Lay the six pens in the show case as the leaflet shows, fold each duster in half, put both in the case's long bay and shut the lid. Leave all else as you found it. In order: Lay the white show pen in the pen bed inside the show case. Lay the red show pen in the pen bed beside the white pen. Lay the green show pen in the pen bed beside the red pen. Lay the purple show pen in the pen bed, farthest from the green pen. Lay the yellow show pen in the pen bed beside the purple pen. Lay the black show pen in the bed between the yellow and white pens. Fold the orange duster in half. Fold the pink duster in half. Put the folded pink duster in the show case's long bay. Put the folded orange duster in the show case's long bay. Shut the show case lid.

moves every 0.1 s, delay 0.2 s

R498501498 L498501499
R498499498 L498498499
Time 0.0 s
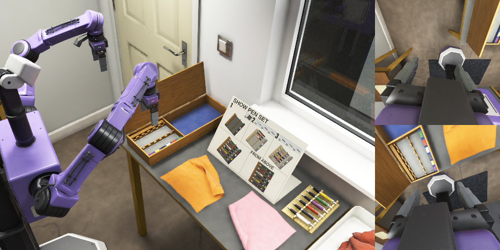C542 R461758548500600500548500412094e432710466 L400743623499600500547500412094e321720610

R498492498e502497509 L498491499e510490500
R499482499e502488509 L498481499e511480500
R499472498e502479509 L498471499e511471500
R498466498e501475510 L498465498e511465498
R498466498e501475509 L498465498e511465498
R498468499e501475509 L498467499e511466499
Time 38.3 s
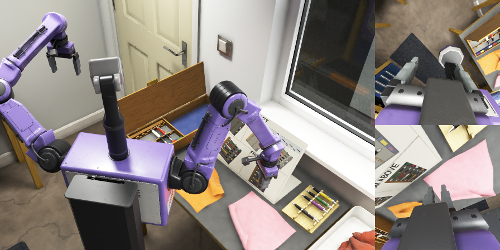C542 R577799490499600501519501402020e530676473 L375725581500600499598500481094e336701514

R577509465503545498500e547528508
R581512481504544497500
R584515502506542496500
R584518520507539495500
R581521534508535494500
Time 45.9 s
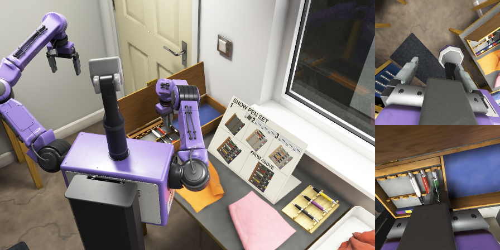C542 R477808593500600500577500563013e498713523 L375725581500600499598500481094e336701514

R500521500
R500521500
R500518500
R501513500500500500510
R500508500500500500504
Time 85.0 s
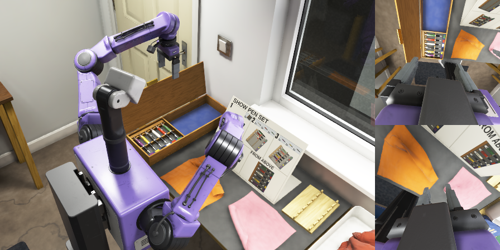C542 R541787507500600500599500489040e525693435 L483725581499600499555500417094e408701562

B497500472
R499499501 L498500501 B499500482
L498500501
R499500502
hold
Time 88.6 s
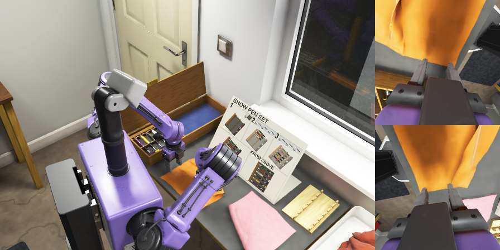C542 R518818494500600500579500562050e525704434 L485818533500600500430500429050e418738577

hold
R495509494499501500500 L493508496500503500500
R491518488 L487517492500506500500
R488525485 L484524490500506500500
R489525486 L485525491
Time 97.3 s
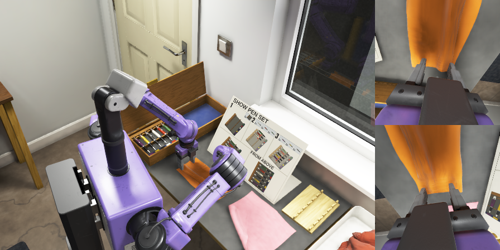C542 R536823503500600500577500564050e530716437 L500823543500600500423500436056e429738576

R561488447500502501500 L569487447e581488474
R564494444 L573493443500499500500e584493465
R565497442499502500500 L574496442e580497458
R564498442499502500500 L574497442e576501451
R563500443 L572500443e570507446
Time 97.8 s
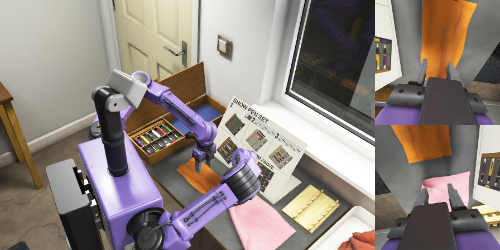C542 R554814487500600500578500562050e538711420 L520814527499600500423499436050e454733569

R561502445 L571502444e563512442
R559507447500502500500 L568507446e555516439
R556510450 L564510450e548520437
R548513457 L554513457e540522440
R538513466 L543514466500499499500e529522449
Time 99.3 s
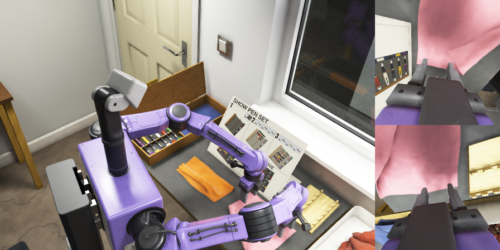C542 R592819453500600500580500560050e547720397 L563818493500600500424500435050e491742530

R509523507500501500500 L506523511
R505518504500501500494 L503519506500500500494
R501512501 L500512502
R500506499500500500493 L499507500500500500493
R499505499
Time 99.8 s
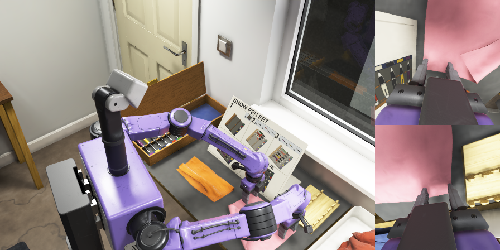C542 R596827456500600500581500558044e549728403 L566827498500600500424500435044e492748529

R499505498500500500490 L499506499500500500490
R498505498 L498506499
R498505498500500500490 L498506498500500500490
R498505498499500501490 L497506498500500501490
R499505498499500501491 L498506499500500501491
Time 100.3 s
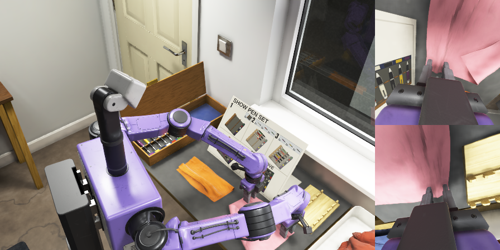C542 R596827456501600500581499558027e549728403 L566827498501600500424501435028e492748528

R498505498500500501491 L498506499500500501491
R498505498 L498506499500500500495
R498505498500499501495
hold
hold
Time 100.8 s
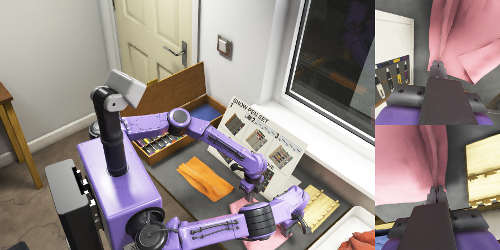C542 R595827455501600500582499558007e549727402 L565827497501600500424501435002e492747529

hold
R500493499 L499494500
R501480500 L499481500e498491506
R504460502 L501461502499501501500
R506441504500499500500 L503442503
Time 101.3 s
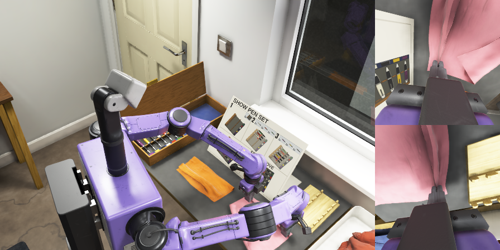C542 R595827455500600500581500559002e549727402 L565827497501600500424501435002e491747529

R507428506500498500500e492471493 L504429505e497467505
R508422507500497500500e491472495 L505423506e497465503
R510420508499497500500e490474498 L506420506e497465499
R511420508499497500500 L507419506500501501500e496465495
R510422508499497500500 L506421506e497466491
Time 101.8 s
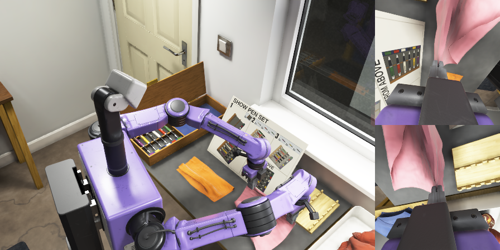C542 R597805457500600500580500560002e546718399 L566805498501600500424500435002e490738532

R507427506500497500500 L503427504e498471490
R499446500 L495446498501501500500e496475496
R490469491 L487469490
R477498480 L476497480
R468519472 L467519472
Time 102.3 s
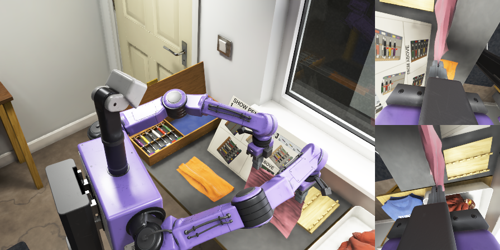C542 R600778459500600500578500563002e542710400 L567778499500600500423500436002e489726530

R461533466 L460533467e492501519
R458540464 L457540464
R456542463 L456542464
R456543463 L456543463
R455544463e493503461 L456543464e499508506
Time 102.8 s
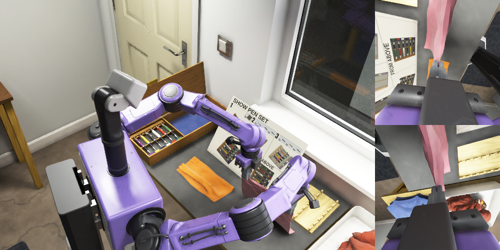C542 R588785449501600500578499563002e539704387 L555785489501600501423501436002e486723535

R456543464e494506463 L456542464e502510502
R461538468 L461538468
R468532474 L468532473
R478521482 L479521482
L488512490
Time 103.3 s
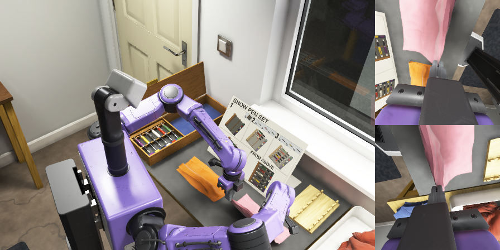C542 R572800436500600500578500563002e536705373 L539801476501600501423501436002e486725538

hold
hold
hold
hold
hold
R500500500
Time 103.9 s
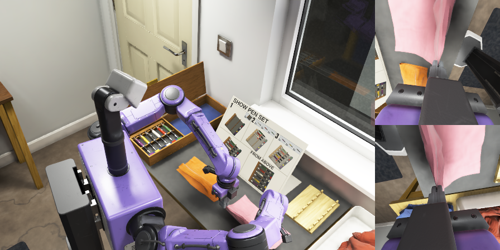C542 R568805432500600500578500563002e535706369 L535805473500600500423500436002e486726537

R501500501 L501500502
R507503507 L507503507
R515505514 L514505515
R525509522 L524509524e500513505
R533512529500499500500 L532512531e501518505
R537515533 L537515535e503523503
R539517535 L538517536
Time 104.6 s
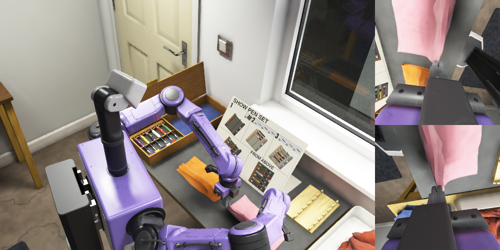C542 R571806435500600500578500563002e538706373 L538806475500600500423500436002e486727537

R537521533 L537521534500500500500
R535525531 L534524532
R529526526 L529526527500500500500
R524525520 L523525521
R514524512 L514524513
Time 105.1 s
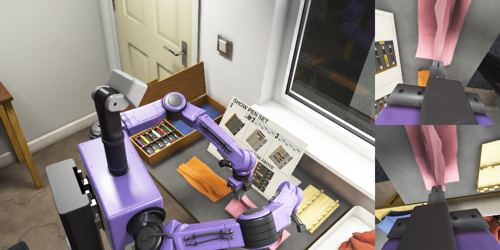C542 R585812447499600500577501564002e545714388 L552812488500600500423500436002e488736537

R506524504500500499500 L505524505
R499524498e504514503 L497524499e501515498
R495523494 L493524495
R492521492 L492522493
R492518492500500500516 L492518493500500500516
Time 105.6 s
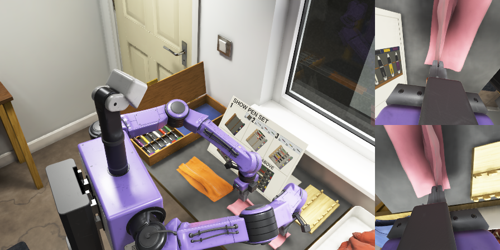C542 R591822452500600500577500564002e548722395 L558822493500600499423499436002e489742535

R493513493 L493512494
R495508495500500500531 L494508495500500500524
R496505497
R498504498499500500516 L497505497500500500517
L498505498
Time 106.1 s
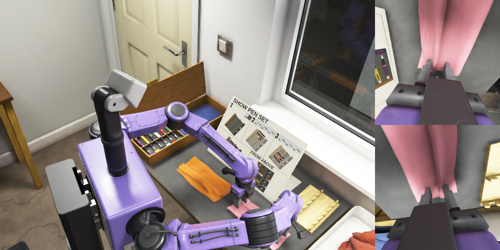C542 R588827450500600500577500564035e548724394 L555827491500600500423500436035e489745535

R500504499500500501515 L500505499500500501514
R501504500500500501500 L501505500
R502504502 L502505502
L503505502
hold
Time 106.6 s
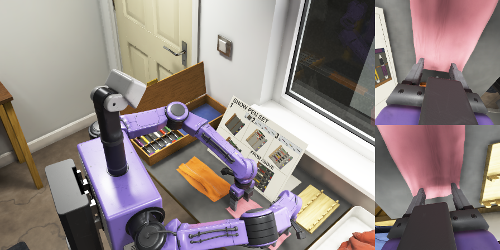C542 R588827450500600500577500564066e548724394 L555827490500600500423500436065e489745535

R502504501
L502505501
R502504501
hold
R502502501 L502503501
R502492501 L502493501
R502479501500500500503 L502481501500499500500
R499464499 L501469501499492500497e496482507
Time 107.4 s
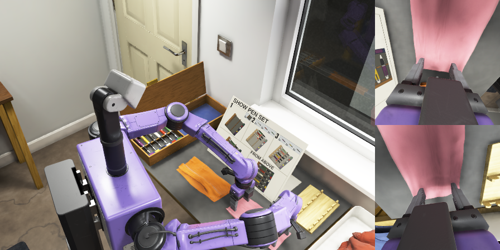C542 R588827450500600500577500564066e548724394 L555827490500600500423500436066e490745534

R494452496500500500504 L498462499499483500500e497479506
R489450492 L496468499499470500500
R487455490500500500505 L496479498499461501500
R486463488 L497490499499454501500
R486468487500500501504e489481477 L497497498499451501500e499485498
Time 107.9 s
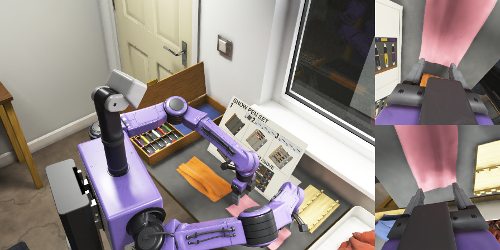C542 R587813449500600500577500564078e546717390 L555817491500600499436499423063e489739536

R485470487e489483477 L497499498499450501497
R484470487500500500505e488484478 L496500498499450501500
R484470488e487484479 L496500499498450500500
R484471487499500500505 L496501499498450500497
R484471488 L497501499498450500500
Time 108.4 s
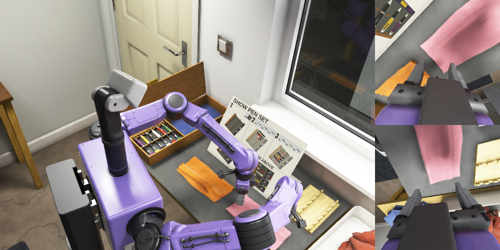C542 R581801444500600500577500564087e541709382 L554815490500600498493498400060e488733535

R485472487 L497501499499451500500e499486496
R487475489 L497501499499458500500
R490480491 L498500500500467500500
L499500500499479499500
R497494498
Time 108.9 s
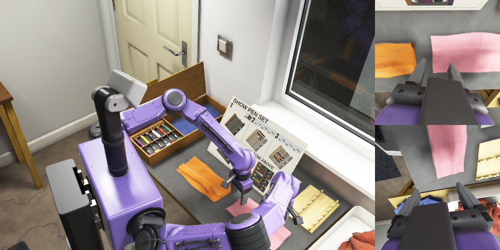C542 R576791440500600500577500564092e536703374 L552816490502600496552496415057e488727534

hold
L500500500
hold
hold
L501511501501499501500
L503523502501498501500
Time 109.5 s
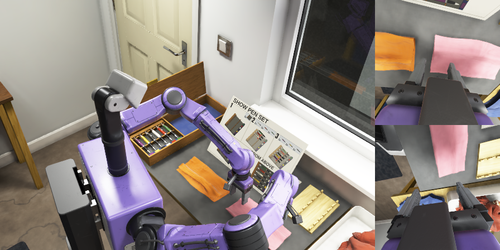C542 R574788439500600499577500564092e534701373 L552816490503600496563495423057e487725534

L503531502
R500500500 L503532502500498500500
L502526501
L501519500500499499487
L502512498e502509498
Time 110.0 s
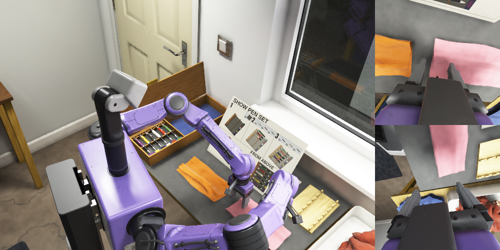C542 R575789439500600499577500564092e534701373 L553824490502600497565496424057e489729532

L503506495500500500490e503508496
L505502494e502508497
L507502493499500499490e503507496
L507502493498500498500
L506502493498500498490
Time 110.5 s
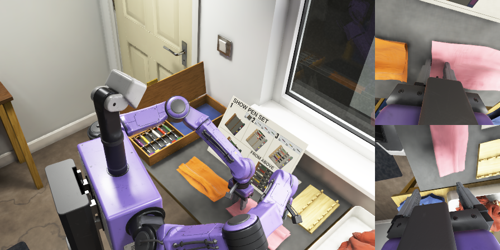C542 R574788439500600499577500564092e534701373 L554827489503600497565496424023e490733531

L506502493497500498490
L506502493497500498494
L506502493498500498493
L505502494
L505502494
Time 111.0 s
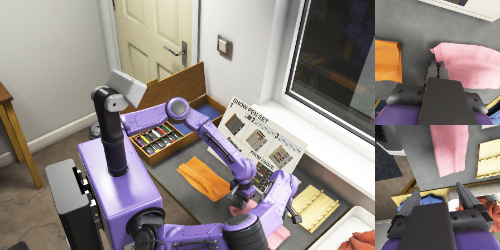C542 R574788439500600499577500564092e534701373 L556827487505600494565492425007e491734530

L504501495
L503495496498500499500
L504488496
L507474492495500496490
L512462487494500495500
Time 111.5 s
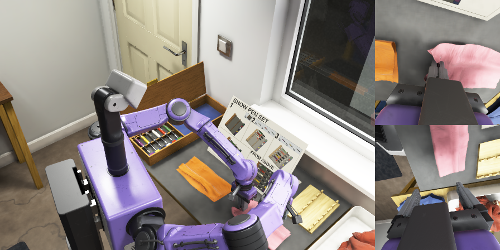C542 R574788439500600499577500564092e534701373 L558827485506600493565490425006e491735529

L518451479492500493500e496483503
L522447474491500492500e498485499
L519459478
hold
hold
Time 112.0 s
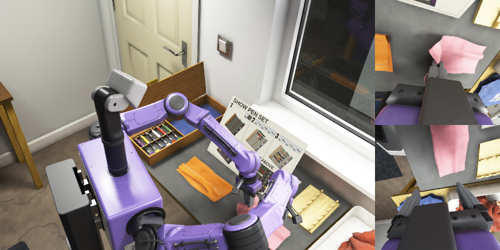C542 R574788439500600499577500564092e534701373 L563812479513598484564479426004e490729530

hold
hold
hold
L499485500500499500500
L498469500500497500500
L496445503500495500500e488469506
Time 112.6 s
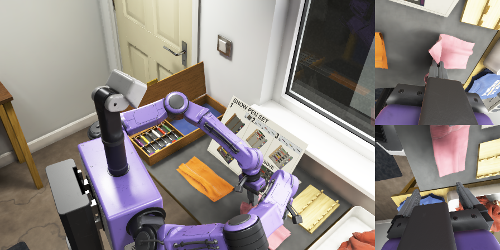C542 R574788439500600499577500564092e534701373 L565808477515597482564476427004e490728529

L493428507500492500500e483462509
L487418517500489500500
L480416528500487500500
L472421541500485500500e457453529
L466428552500483500500e450458534
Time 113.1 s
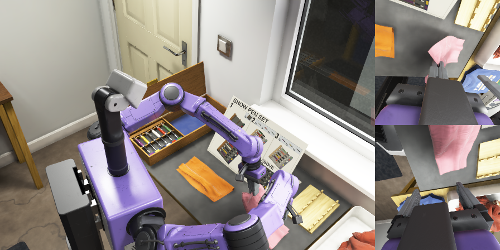C542 R574788439500600499577500564092e534701373 L564789478517597483568476431004e486717532

L461439563499481500500e444466539
L458449572499480500500e438472541
L456461579499479500500e435481542
L454471584499478500500e433490541
L454481587499478499500e432499540
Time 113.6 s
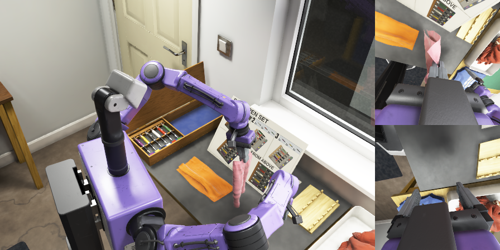C542 R574788439500600499577500564092e534701373 L552763497521597487581475447004e467701545

L454489589499478499500e432506537
L454494590500478499500e433513534
L454496591500478499500e435518530
L454496591500478498500e437523526
L454496591500478498500e440526522
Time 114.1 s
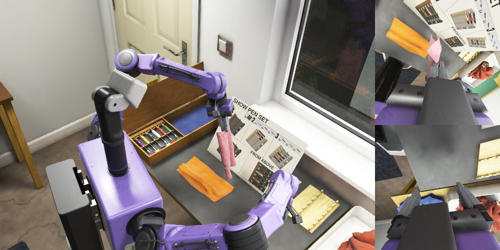C542 R574788439500600499577500564092e534701373 L536755529526596492592472472004e442700560

L454497591500478498500e445529518
L454497591500478498500e450531514
L454498592500478498500e456532511
L456498592501477498500e463531508
L464500593501476498500e474526506
